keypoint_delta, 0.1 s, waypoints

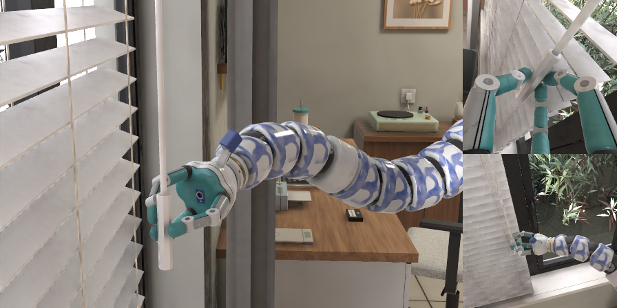R -88 288 764, -50 17 -85, -86 1 51, 14, tips 0 -21 147, 11 7 144, -9 7 145. Camera 1503, 0 25 97, 100 0 0

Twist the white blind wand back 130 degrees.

R480500510528500491549500471t500518491i498490496m500488497
